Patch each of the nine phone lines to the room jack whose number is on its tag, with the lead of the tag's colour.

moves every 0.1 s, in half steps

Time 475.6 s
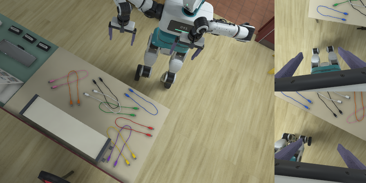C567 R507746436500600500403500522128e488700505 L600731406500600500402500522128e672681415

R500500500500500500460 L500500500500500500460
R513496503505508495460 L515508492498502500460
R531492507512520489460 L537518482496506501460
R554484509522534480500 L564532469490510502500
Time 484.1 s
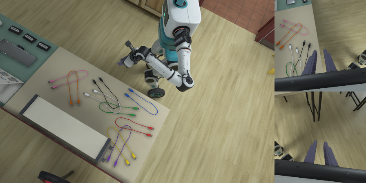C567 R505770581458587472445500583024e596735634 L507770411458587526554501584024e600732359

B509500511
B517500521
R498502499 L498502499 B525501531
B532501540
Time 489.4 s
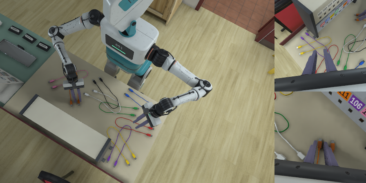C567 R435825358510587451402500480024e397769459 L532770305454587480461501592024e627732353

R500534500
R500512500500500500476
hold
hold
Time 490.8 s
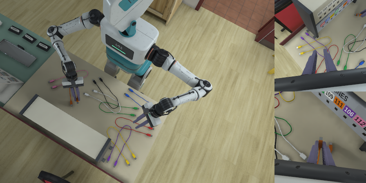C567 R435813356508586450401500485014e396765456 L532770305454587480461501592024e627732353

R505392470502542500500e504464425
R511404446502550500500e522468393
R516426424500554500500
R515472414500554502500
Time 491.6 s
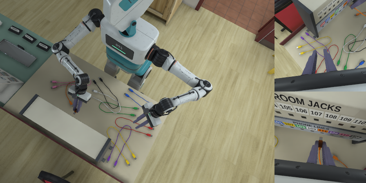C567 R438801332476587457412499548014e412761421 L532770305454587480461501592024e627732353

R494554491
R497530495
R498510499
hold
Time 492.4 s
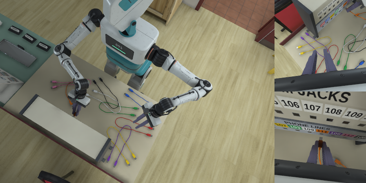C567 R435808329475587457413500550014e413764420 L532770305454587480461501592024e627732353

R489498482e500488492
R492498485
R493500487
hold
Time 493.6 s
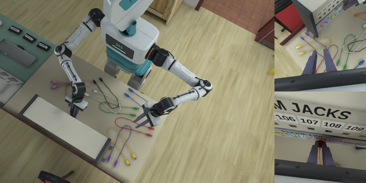C567 R432808324475587457413500550014e415762418 L532770306454586480461501592024e627732353

R494502493494500501500
R500500502500500500500
R501498504502500500500
hold
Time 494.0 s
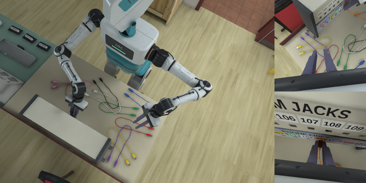C567 R432808324475587457413500550014e414763418 L532770305454587480461500592024e627732353

hold
R500500502500500500510
hold
hold
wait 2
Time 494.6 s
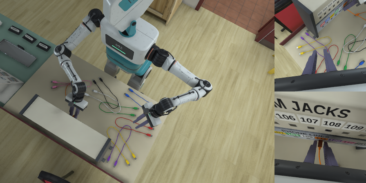C567 R433808324475586457413500550024e414763418 L532770305454587480461501592024e627732353

hold
R500496502
R507476513
R512454524500496500500
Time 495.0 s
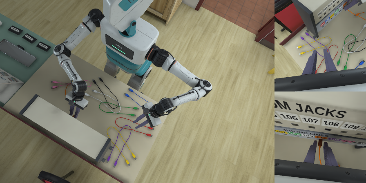C567 R434805326475586456413500550024e414762419 L532770305454587480461501592024e627732353

R512438540500480500500
R507438554502460500500
R490468558502442500500
R474502558502430500500e437494601
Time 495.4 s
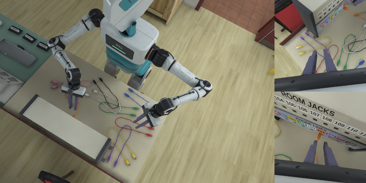C567 R433795337490587451402500518024e404759429 L532770305454587480461500592024e627732353

R467522556501424498500
R468524552500424498500
R467530550500424500500
R467538550500424500500
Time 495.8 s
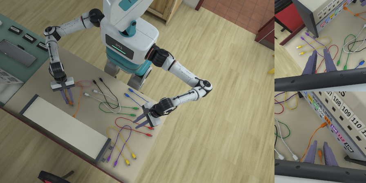C567 R426801348519587454407500462024e395759449 L532770305454587480461500592024e627732353

R473556542500428500500
R481570532498436500500
R490568517500460500500
R498556507
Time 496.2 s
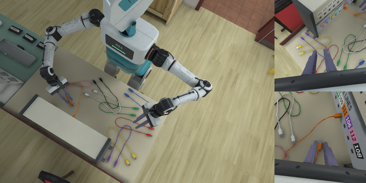C567 R422815354536586464428501431024e396762453 L532770305454587480461501592024e627732353

R500532502500498502500
hold
hold
R500500500
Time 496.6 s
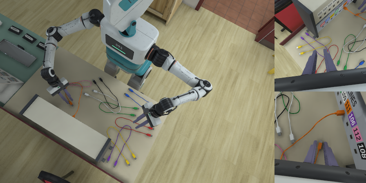C567 R422818354535587464428500431024e396764453 L532770305454587480461501592024e627732353

R500504500500502500500
R498522500500512500500
R496540501500522500500
R496550501500518500500
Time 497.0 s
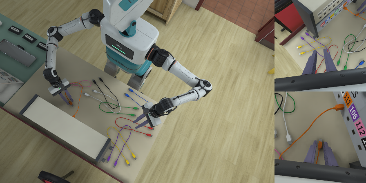C567 R422824354531587461421500438024e397766455 L532770305454587480461501592024e627732353

R496546501
R498528500
R500510500
hold
hold
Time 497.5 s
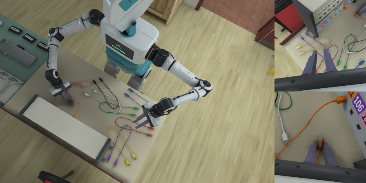C567 R422828355530587460420500440024e398768456 L532770305454587480461501592024e627732353

R500502500500500500476
hold
hold
hold
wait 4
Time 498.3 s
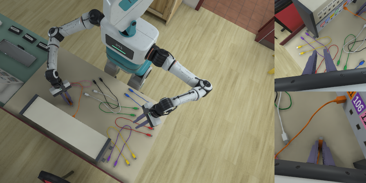C567 R421828354530586460420500440014e398768456 L532770305454587480461501592024e627732353

R488498518
R474488536
R471450538
R477414531500502500500e479456532
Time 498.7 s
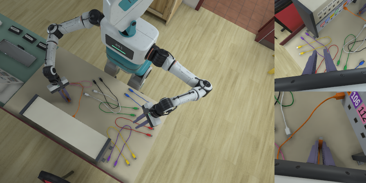C567 R417824360530586460420500440014e396766462 L532770305454587480461501592024e627732353

R477392524500516500500e479448530
R481390521502532500500
R491398504502550500500
R502408485500566500500
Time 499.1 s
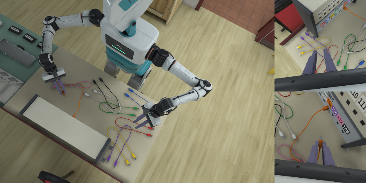C567 R413801364520587454408500460014e392755468 L532770305454587480461501592024e627732353

R510418475500572500500
R512424472500574498500
R511426470500576498500
R511432468500574500500
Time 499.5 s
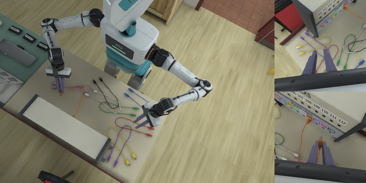C567 R416783358493586450401500514014e392751456 L532770305454587480461501592024e627732353

R497464457500564500500
R482502447500552498500
R476526453500530498500
R481530466e508502482
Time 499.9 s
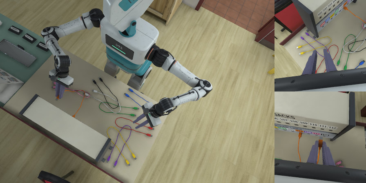C567 R413781348475587457413500550014e396750439 L532770305454587480461501592024e627732353

R489522482e501502498
hold
hold
hold
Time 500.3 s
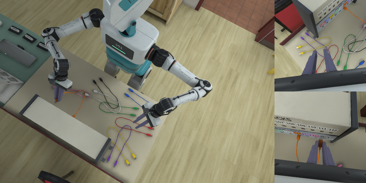C567 R412784346475587456413500550014e397750439 L532770305454587480461501592024e627732353

hold
hold
hold
R500500502
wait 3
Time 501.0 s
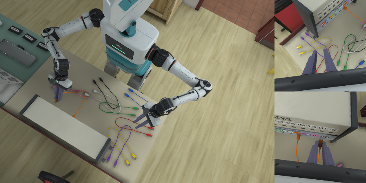C567 R412784346475587456413500550014e396750439 L532770305454587480461501592024e627732353

R495500487
R487498474
R487498474
R489498480
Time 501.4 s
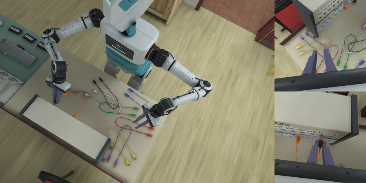C567 R410784342476587457413500550014e398749436 L532770305454587480461501592024e627732353

R492500484
R493500487
R496500491
hold
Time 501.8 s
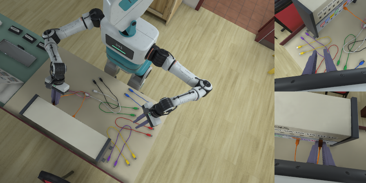C567 R408784340475587457413500550014e398749435 L532770305454587480461501592024e627732353

hold
hold
R495500489
R489500482498500500500
R488502478
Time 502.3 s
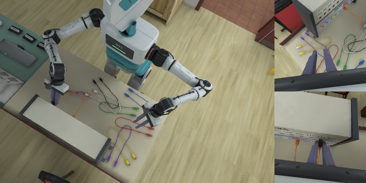C567 R408784339476587457413500550014e399749434 L532770305454587480461501592024e627732353

R485502475497500503500
R488502478493500504500
R489502482489500505500
R494502491494500501500
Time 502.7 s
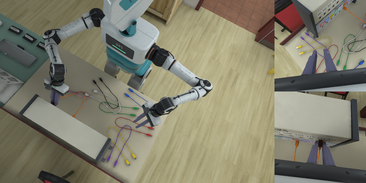C567 R408784338474586456413500550014e399749434 L532770306454586480461501592024e627732353

R500500500500500500500
R500500502500500500500
hold
hold
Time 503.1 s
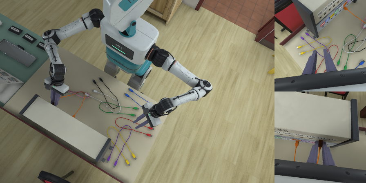C567 R408784338475586457413500550014e399749434 L532770305454587480461501592024e627732353

R500500502500500500510
hold
hold
hold
hold
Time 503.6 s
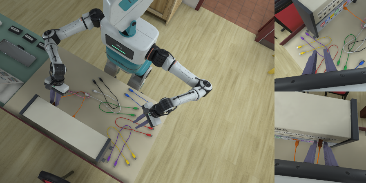C567 R408784339475586457413500550024e399749434 L532770305454587480461501592024e627732353

hold
R503486505
R511464518
R505454542498510500500
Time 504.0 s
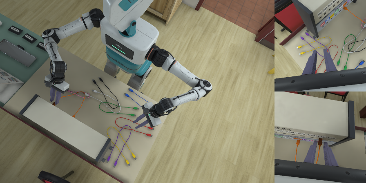C567 R409779342474586457414500551024e398748435 L532770305454587480461501592024e627732353

R488464575498530500500
R467492597497552503500e480496544
R450528604495568505500e481500548
R443552601496576507500e482486544
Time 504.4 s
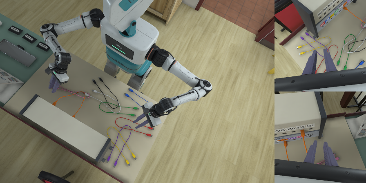C567 R401780362456584468441500581024e394747444 L532770305454587480461500592024e627732353

R444562597498578507500e486470533
R450572589498578507500e492470517
R461586580500578506500e499480496
R470598561500574506500e507486471
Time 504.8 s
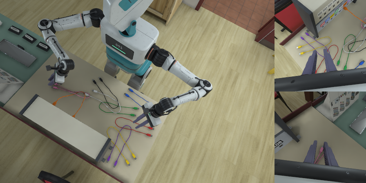C567 R391797380441581497495500600024e392742448 L532770305454587480461501592024e627732353

R486608534501564506500e517498446
R496600516501546506500e520512448
R501578504e513522472
R502550501e506522492
